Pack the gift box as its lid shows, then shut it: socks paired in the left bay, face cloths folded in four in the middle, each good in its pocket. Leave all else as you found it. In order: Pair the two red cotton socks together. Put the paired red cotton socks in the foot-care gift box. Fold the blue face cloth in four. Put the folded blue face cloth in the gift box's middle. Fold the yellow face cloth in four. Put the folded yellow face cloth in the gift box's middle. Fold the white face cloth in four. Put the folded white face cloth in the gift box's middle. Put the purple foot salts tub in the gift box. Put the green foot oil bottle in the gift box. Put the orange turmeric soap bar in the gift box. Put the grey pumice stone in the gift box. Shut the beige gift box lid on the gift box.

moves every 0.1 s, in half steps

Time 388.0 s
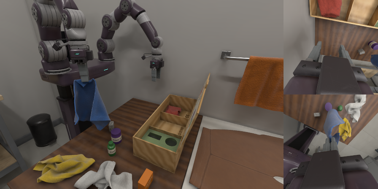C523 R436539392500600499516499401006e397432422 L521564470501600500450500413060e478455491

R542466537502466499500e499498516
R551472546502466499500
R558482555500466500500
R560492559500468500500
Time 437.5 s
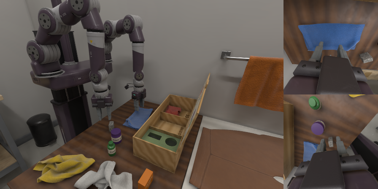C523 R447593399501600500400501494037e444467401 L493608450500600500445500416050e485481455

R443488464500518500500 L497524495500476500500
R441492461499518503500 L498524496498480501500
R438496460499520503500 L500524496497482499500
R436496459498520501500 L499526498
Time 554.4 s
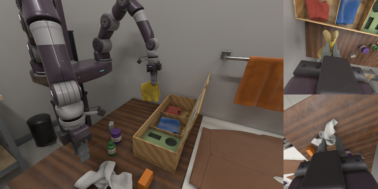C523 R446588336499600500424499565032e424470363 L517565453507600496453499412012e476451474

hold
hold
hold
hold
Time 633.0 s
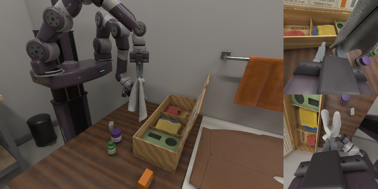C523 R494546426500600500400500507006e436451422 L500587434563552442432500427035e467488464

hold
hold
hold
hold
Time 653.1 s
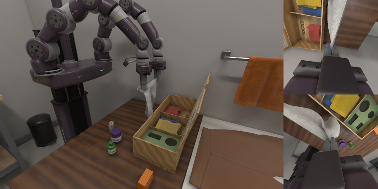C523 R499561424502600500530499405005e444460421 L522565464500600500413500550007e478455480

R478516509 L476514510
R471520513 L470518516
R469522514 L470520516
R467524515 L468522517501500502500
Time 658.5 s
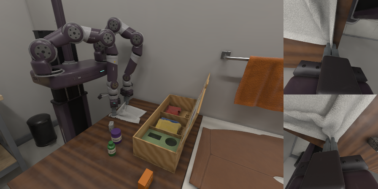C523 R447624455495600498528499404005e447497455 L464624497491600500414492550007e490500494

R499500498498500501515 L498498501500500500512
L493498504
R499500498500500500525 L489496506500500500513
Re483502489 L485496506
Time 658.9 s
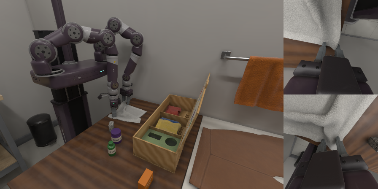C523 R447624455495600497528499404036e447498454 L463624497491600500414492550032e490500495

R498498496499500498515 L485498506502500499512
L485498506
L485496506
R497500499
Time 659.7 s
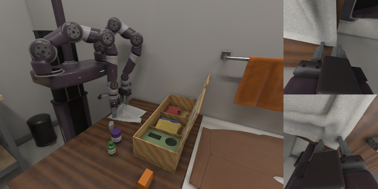C523 R447624454495600497528499404050e446497454 L460623499491600501414492550044e489501497

R499470498 L497470499497500499500
R500462500e484464490 L497462499
R499460498500498500500e480466488 L497464499
R501458497e479464486 L499462498
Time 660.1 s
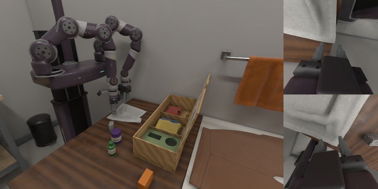C523 R447616454495600497529499404050e444491452 L460616499492600500414493550044e488494499

R503460496500496500497 L501460497501500497500
R503462496500496500497 L501462497
R504462495500494500500 L502464495501500497497
R510462493502492499500 L507466492
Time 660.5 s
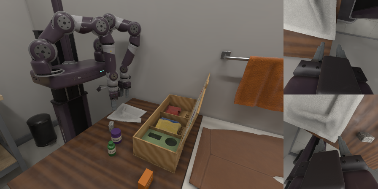C523 R448608453495600497532499405047e441483450 L461608498493600500414494550041e486485497

R514464488502488499495 L513466486501500497497
R519464481502482499500 L523466479
R524464476502478499495 L528466472501500497496
R528466472502474499500 L534468466
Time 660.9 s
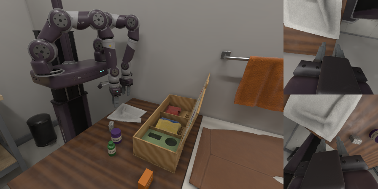C523 R453601449496600499544500410037e441476445 L466601494495600501413495550034e483476492

R532468467501470497494 L541470463498500496495
R536470465503468496500 L546472458498500496500
R537472463503466496493 L549474456500500496495
R539474462500464496500 L551476455
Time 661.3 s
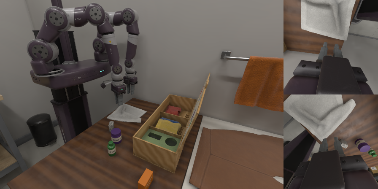C523 R461595442499600500565501424024e442472437 L477596485498600501413497550024e480469485

R540476461500464496494 L551478455498500496495
R539480462500464496500e501494481 L549480456e509484475
R534482466500468496500 L547482460498500496500
R520488478499480498500 L527490474
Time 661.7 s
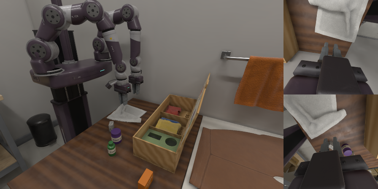C523 R469591435501600501581499441018e443469430 L487592477499600500413499550019e480465479

hold
R497498499 L497498499
hold
hold
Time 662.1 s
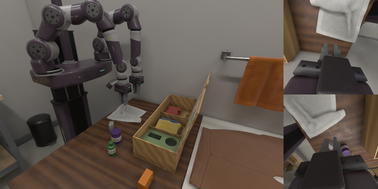C523 R469591435501600500582499442018e443469429 L487592476500600500413500550019e480465479

hold
R524518499502496495496 L514516488499502498496
R549536499502494490492 L528534476499504498492
R560548498502492490500 L533546472499504498500
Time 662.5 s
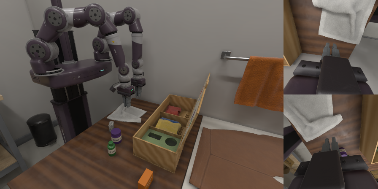C523 R476596435505600501583496445010e446473429 L491597473500600500414500551011e482469477

R560550498502492490500 L533548472
R551552498502492490500 L528550476498502496500
R541550501501492488500 L523552479
R530550505499494489500 L512552485498502496500
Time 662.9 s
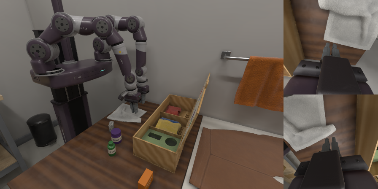C523 R487607435511599502586491450010e451485429 L498608468502600499415502552011e488480473

R522550507500494491503 L507550487499502498497
R514548506501496493500 L504548491499500498500
R510544506501496493495 L503546494
R505540504501496493500 L500542496
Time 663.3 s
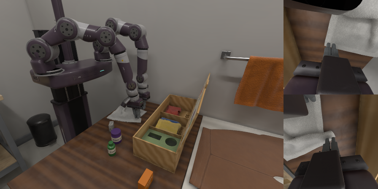C523 R490617436515599503587488452007e454495430 L499619467502600499415503553005e491491470

R502534504 L498536496
R498520501 L499520498
R500504500501500497500
R497498499
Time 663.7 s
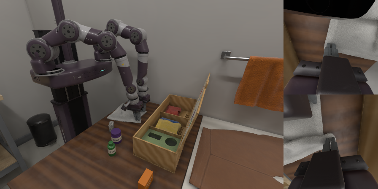C523 R491621436517598503587486453007e455500430 L499623467502600498415503553005e492496470

L497498499
hold
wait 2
R497500499 L497500499
R497504499 L497502499
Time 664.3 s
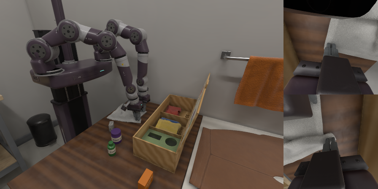C523 R491621436517598503587486453007e455500430 L499623466502600498415503553005e492496469

R497508499 L497504499
R498510501 L498506501
R498510501 L498506501
R497510499 L497506499
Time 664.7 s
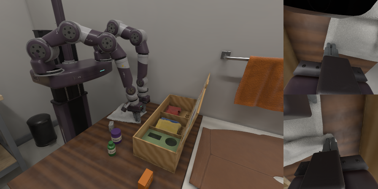C523 R491623436517598503587486453007e455502430 L499625467502600498415503553005e492497469

R497508499500500500497 L499504498
R497498499 L497496499
R499496498500500500508
R499498498
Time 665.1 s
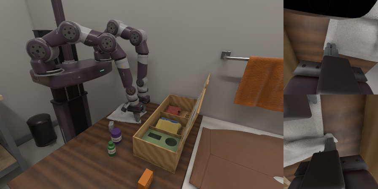C523 R491623436517598503587486453006e455502430 L499625467502600498415503553005e492497469

hold
R496500500500500500497
hold
R497498499499500498508
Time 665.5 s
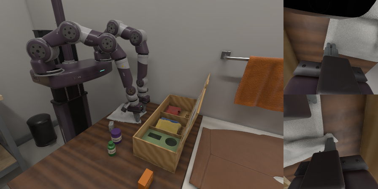C523 R490623436517598503587486453000e455502430 L499625467502600498415503553005e492497469

R499498498
L499500498
R497502499
L498502501
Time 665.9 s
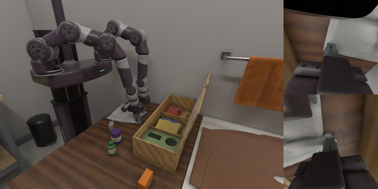C523 R491623436518598503587486453006e455502430 L499625466502600498415503553005e492498469

hold
hold
hold
R493500490501506502500 L501500502501500497500
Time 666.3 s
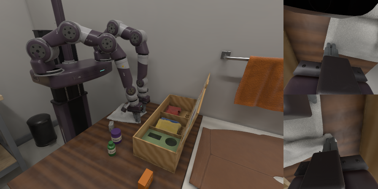C523 R490623436518598503587486453006e455502430 L499625467502600498415503553005e492498469

R486500478502512504500 L504500503
R482502471502518504500 L508500503
R482504469502520504500 L511500503
R482504469502520504500 L513500502
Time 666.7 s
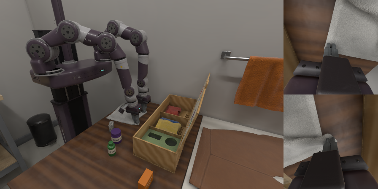C523 R488624431516599502581488443006e455502427 L501625467503600499415504553005e493498470

R481502472502520504500 L516500501500498500500
R481502472502520504500 L518500500
R484502474502518504500 L518500500499498498500
R491502478501516502500 L519500497499498498500
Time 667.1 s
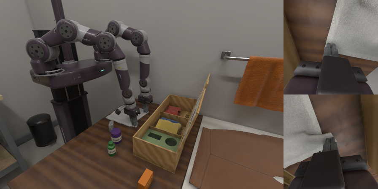C523 R485624426514599502573491432006e455501423 L504625467503600499415504552006e494498471

R494502480501516502500 L520500496499496498500
R500502479501514502500 L524500494
R507500478501512502500 L525500491501496497500
R513500477501512502500 L526500489
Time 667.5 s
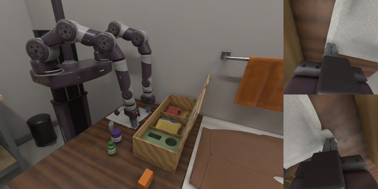C523 R485624422513599501566492425006e456502420 L509625466504600498413504550006e495499472

R517500477500510500500 L527498488501496497500
R519500481498508501500 L526498489499496498500
R520498483500506500500 L526500489499496498500
R512498489500504500500 L517500493
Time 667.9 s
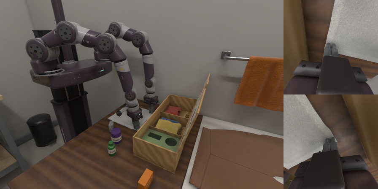C523 R489624418512599501561493421006e456503418 L515625464505600498412505548006e495500471

hold
R500500500
hold
R498498501 L497498499
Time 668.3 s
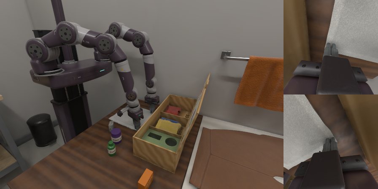C523 R490624418512599500560493421006e457503417 L516625464505600498412505547005e495500471

R497486499 L497486499
R496470500498496501504 L496468500500500500504
R495458503498492501500 L495456503
R493454504498492501505 L493452504500502500505
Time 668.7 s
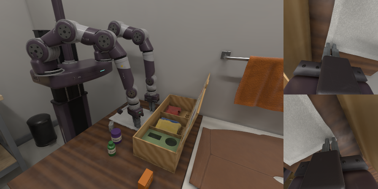C523 R490619418511599500563493422010e456498418 L516620464505600498412505547009e495495472

R491454505498490501500 L488454504
R488454507499488503512 L487454505500502500512
R477454512499484503500 L477454512
R465452519500480504513 L463452520501502502512
